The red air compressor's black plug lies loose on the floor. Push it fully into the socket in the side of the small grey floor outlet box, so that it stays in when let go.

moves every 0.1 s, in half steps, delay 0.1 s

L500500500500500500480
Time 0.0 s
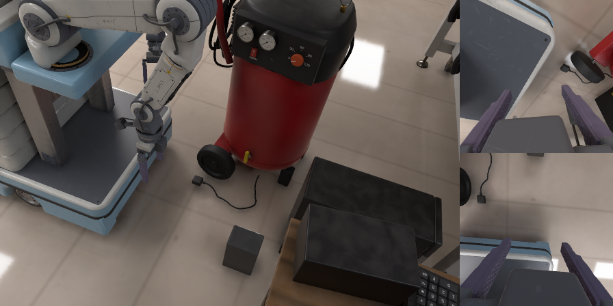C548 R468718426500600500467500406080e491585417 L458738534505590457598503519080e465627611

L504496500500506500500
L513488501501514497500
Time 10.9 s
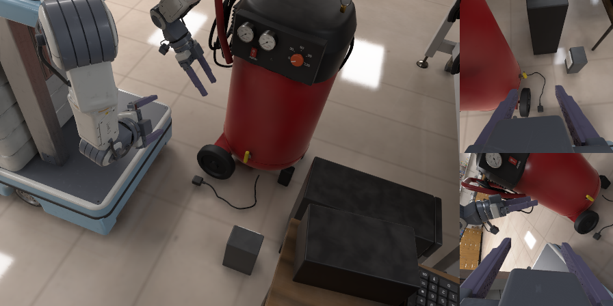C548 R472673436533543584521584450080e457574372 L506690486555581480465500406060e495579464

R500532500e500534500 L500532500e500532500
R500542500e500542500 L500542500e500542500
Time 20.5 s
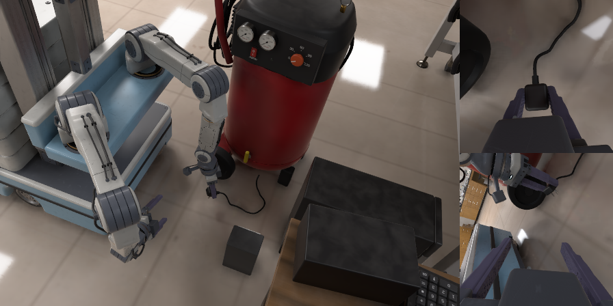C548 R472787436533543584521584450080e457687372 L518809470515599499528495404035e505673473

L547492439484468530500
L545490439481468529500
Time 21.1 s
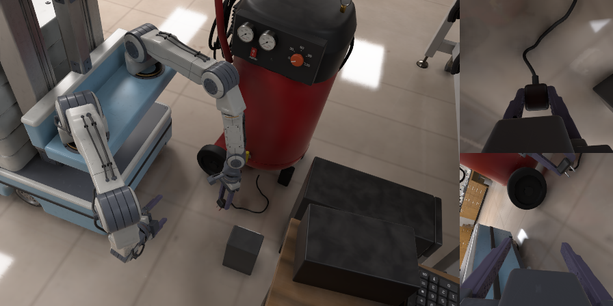C548 R472787436533543584521584450080e457687372 L528806455490598485556493417035e513675481

L541492445473470525500
L540490448473472525500
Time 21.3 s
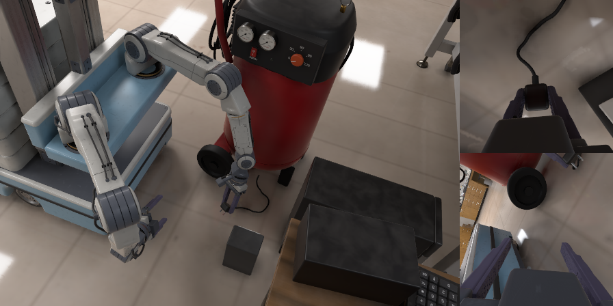C548 R472787436533543584521584450080e457687372 L532805450484596477564492423035e515678483

L538490449473472525500
L540488450472472526500
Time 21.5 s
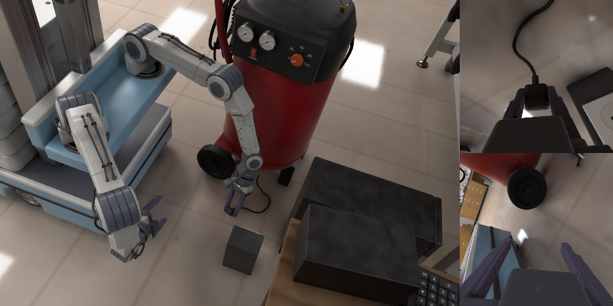C548 R472787436533543584521584450080e457687372 L536804444478591466572492431035e518683487

L539486450471470524500
L541484452471470524500
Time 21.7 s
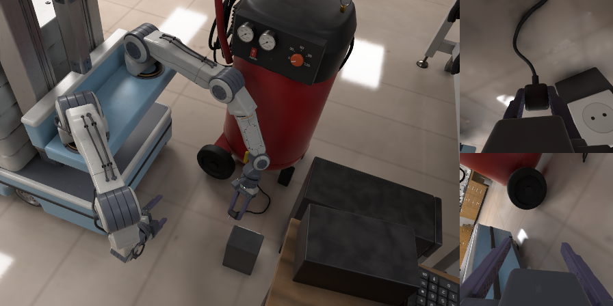C548 R472787436533543584521584450080e457687372 L538804441475588459577493436035e519686488

L541482452471472524500
L540482454469472525500
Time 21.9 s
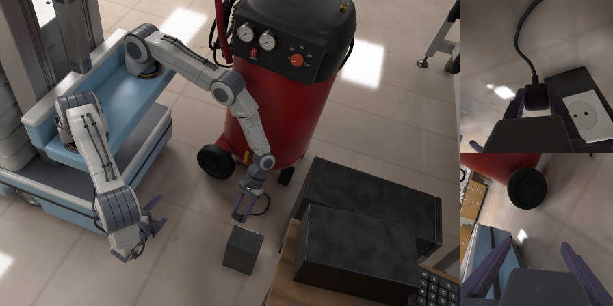C548 R472787436533543584521584450080e457687372 L542802437473582450583493444035e520690490

L538482455469472525500
L536480460470474522500
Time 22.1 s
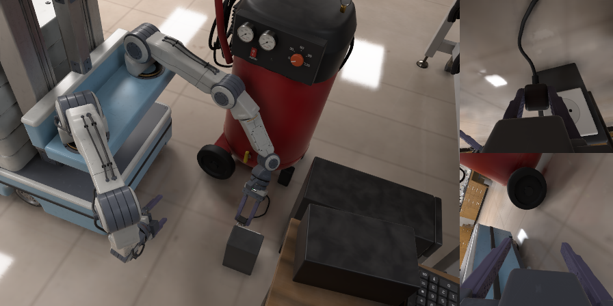C548 R472787436533543584521584450080e457687372 L546800432471573439588496453035e521699494

L533482463474476521500
L528484472476480516500
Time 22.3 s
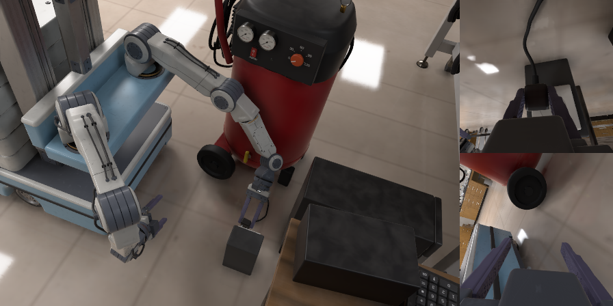C548 R472787436533543584521584450080e457687372 L549798429471566431592498460035e521704496

L522488479480484514500
hold
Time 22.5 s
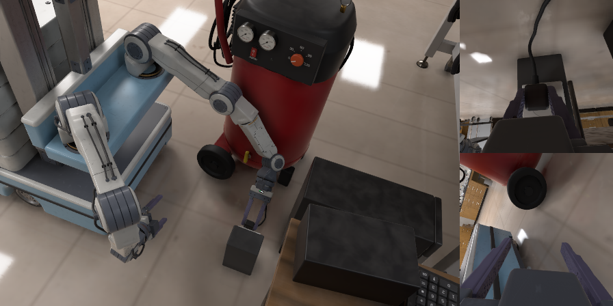C548 R472787436533543584521584450080e457687372 L550798427472562427593500464035e520707497

L507496495493494505500
L502498499498498501500
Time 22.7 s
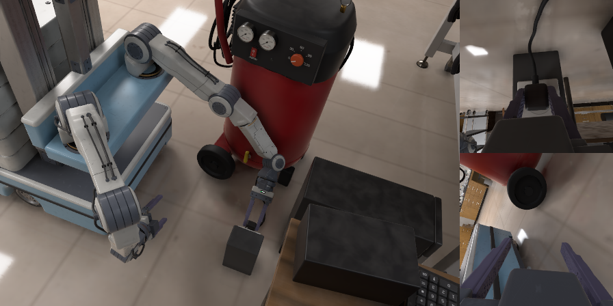C548 R472787436533543584521584450080e457687372 L551797426472558424594501467035e519711498

hold
hold
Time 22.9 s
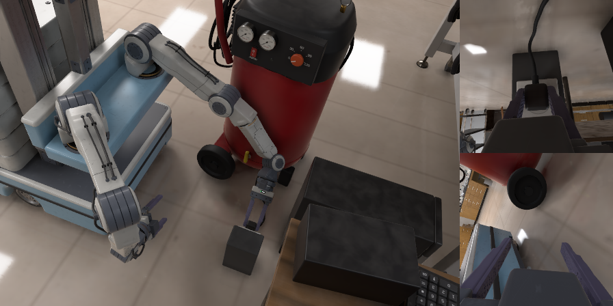C548 R472787436533543584521584450080e457687372 L552797426473558423594501467035e520711498

L500498496498500501500
L499496492498498501500
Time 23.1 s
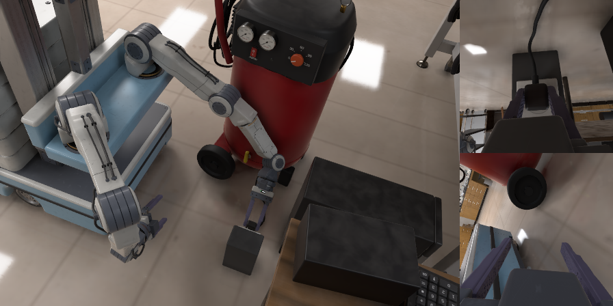C548 R472787436533543584521584450080e457687372 L552797426473558423594501467035e520711498

L497496488
L496498484
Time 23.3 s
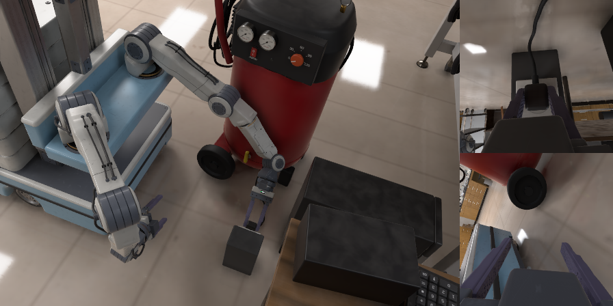C548 R472787436533543584521584450080e457687372 L551797425473558423595501467035e519711498

L493500483
L492500480
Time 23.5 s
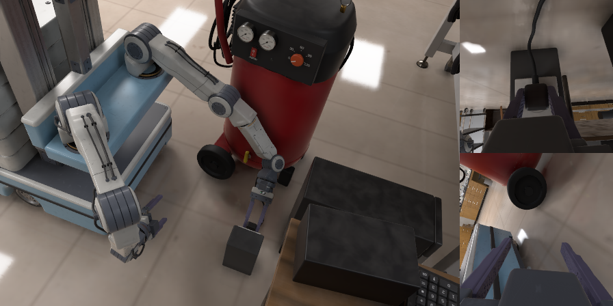C548 R472787436533543584521584450080e457687372 L551797424473558423595501468035e519711497

L491498478498500501500
L490498476498502501500
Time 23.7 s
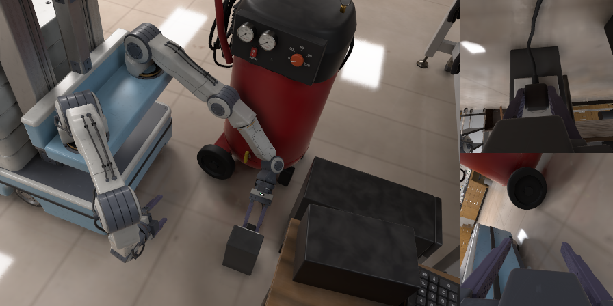C548 R472787436533543584521584450080e457687372 L551797423473558423595501468035e519711497

L487496473
L486496471498504501500
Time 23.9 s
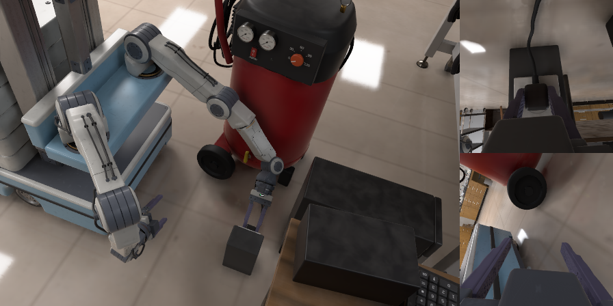C548 R473787437533543584521584450080e457687372 L550797421473558423595501467035e518712496

R500500500 L487496473498504501500
L485496472
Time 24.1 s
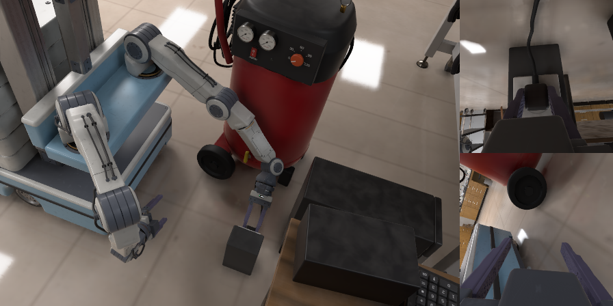C548 R473787437533543584521584450080e458687372 L550797420472558423594501467035e517713496

L485496472
hold
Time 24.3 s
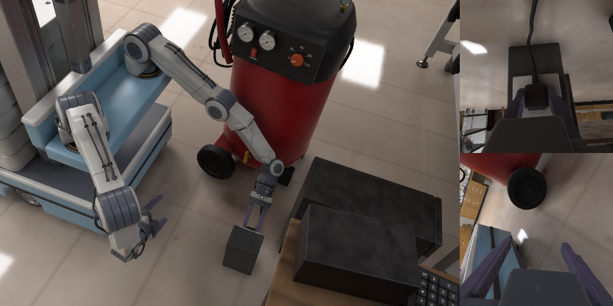C548 R473787437533543584521584450080e458688372 L549797420472558423594501466035e517714496

L492496486498500501500
L497498493498498501500
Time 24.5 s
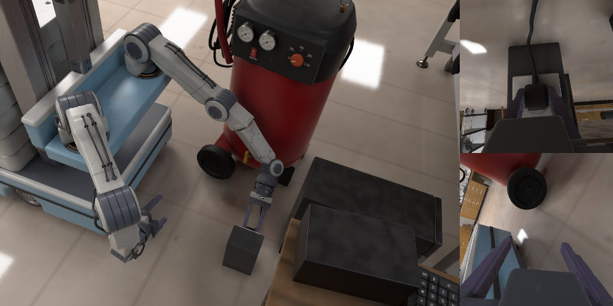C548 R473787436533543584521584450080e457688372 L549797420472558423594501467035e517713495

L499498498
L501498504498498501500
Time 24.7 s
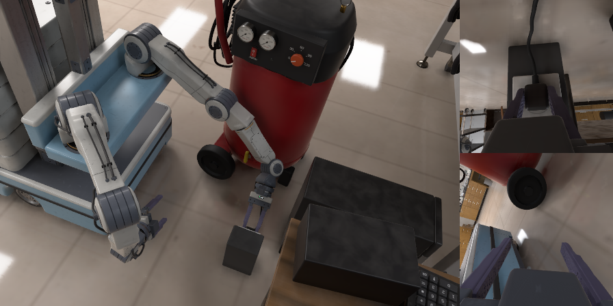C548 R472787436533543584520584450080e457688372 L549797420472558423594501467035e517713495

L503498503
hold
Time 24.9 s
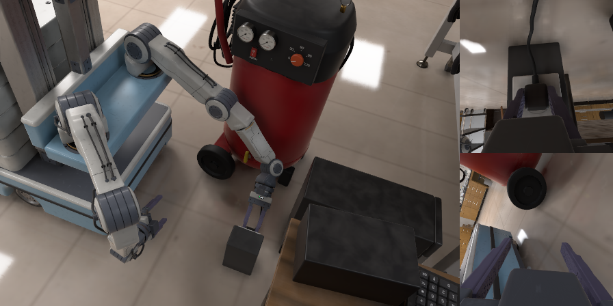C548 R472787436533543584520584450080e457688372 L549797420473557423594501467035e517713495

L503498503
hold
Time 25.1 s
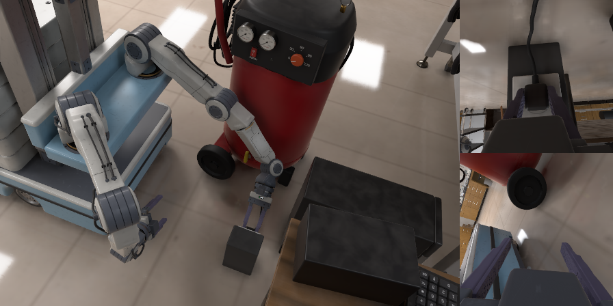C548 R472787436533543584520584450080e457688372 L549797420473557423594501467035e517713495

L504498505500498500500
hold
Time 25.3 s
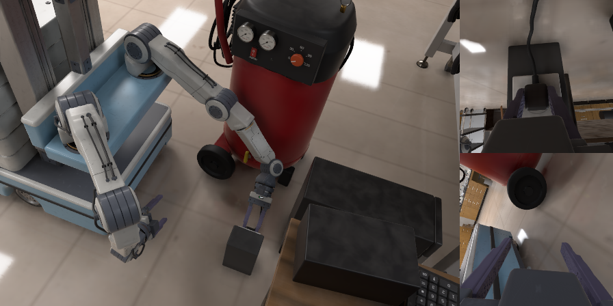C548 R473787437533543584521584450080e458688372 L549797420473557423594501467035e517713495

hold
hold
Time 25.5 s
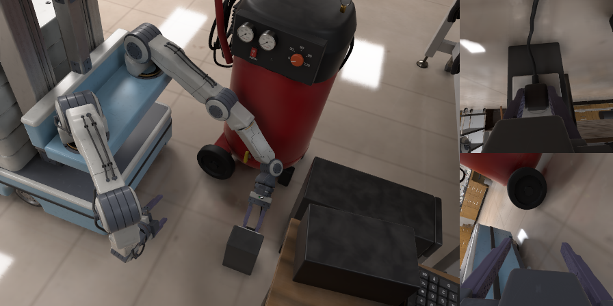C548 R473787437533543584521584450080e458688372 L549797420473557423595501468035e517712495

L501500502500500500525
hold
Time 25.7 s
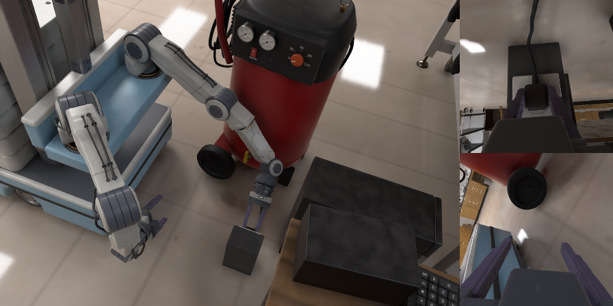C548 R473787437533543584521584450080e458688372 L549797420473557423595501468041e517712495

L503492507
L503480512
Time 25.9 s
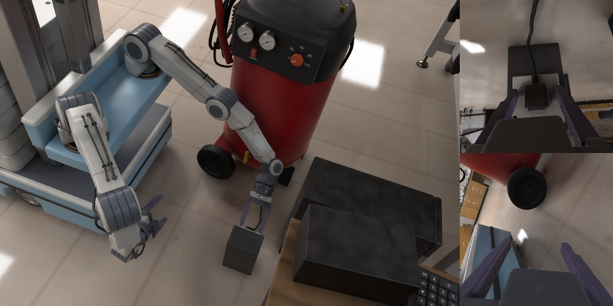C548 R473787437533543584521584450080e458688372 L550797420473557423595501468060e518712495

L506458521504500499500
L508442527507500497500
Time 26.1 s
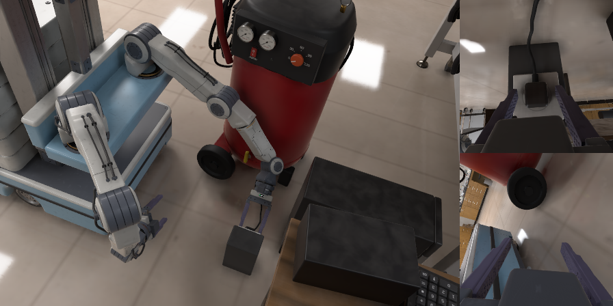C548 R473787437533543584521584450080e458688372 L550795421473557423595501468060e518710496

L511426528517500495500
L508422525525500492500
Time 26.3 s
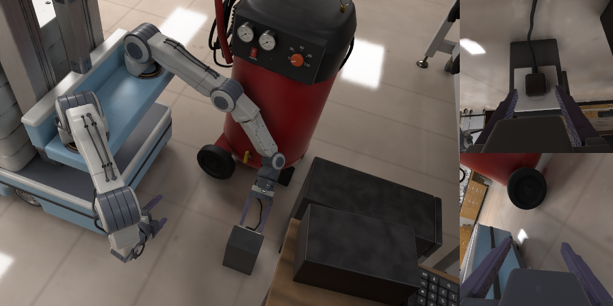C548 R472787436533542584521584450080e457688372 L551788424474561425595501468060e522697495

L505426519529500491500
L502440516527502492500
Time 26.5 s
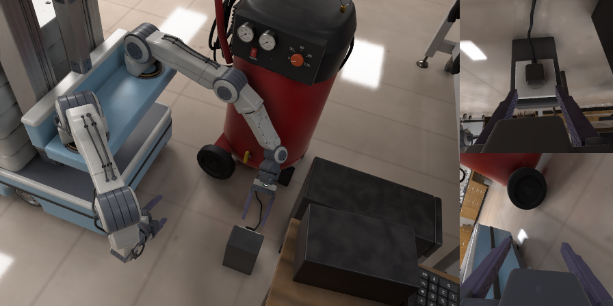C548 R472787436533542584521584450080e457688372 L552781426476567430595501468060e522685494

L502464510
L501482504
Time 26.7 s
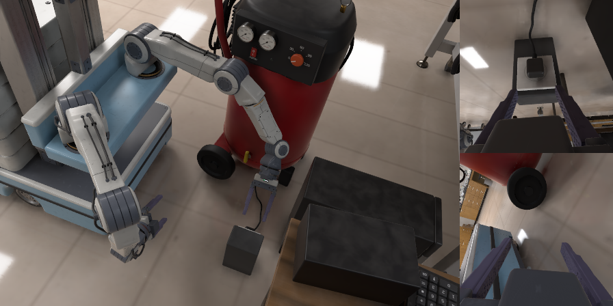C548 R473787436533542584521584450080e457688372 L552777427477572435595501468060e521679493

hold
hold
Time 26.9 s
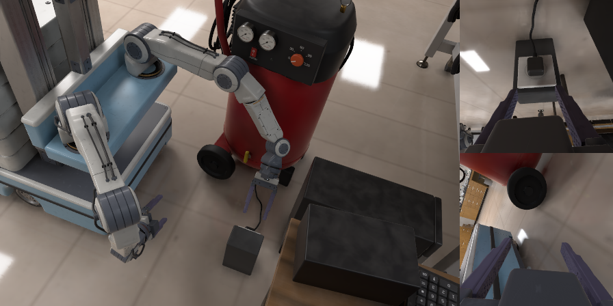C548 R473787437533543584521584450080e457688372 L552777427477573435595501468060e521678493

hold
hold
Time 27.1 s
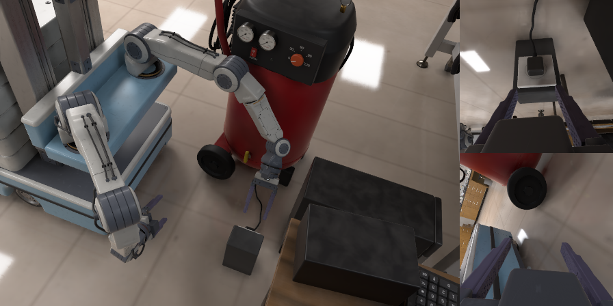C548 R473787437533543584521584450080e457688372 L552777427477573436595501468060e521678493

hold
hold
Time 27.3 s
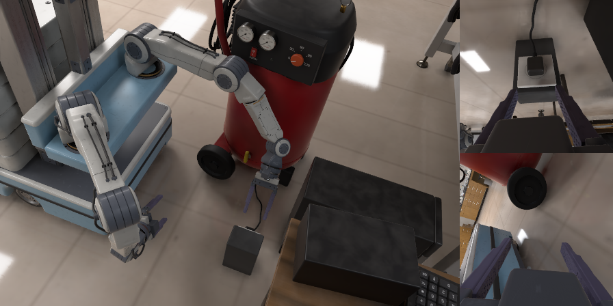C548 R473787437533543584521584450080e457688372 L552777427477573435595501468060e521678493

hold
hold
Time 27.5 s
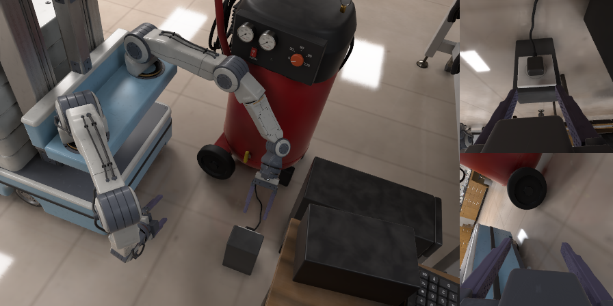C548 R473787437533543584521584450080e457688372 L552777427477573435595501468060e521678493

hold
hold
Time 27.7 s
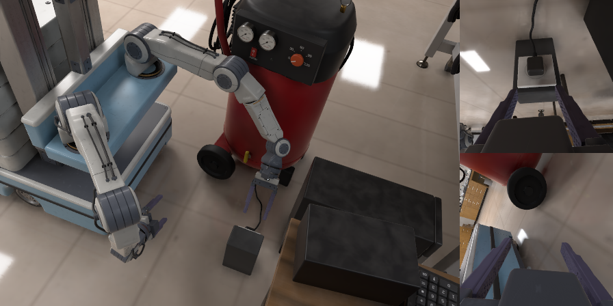C548 R473787437533543584521584450080e457688372 L552777427477573435595501468060e521678493

done
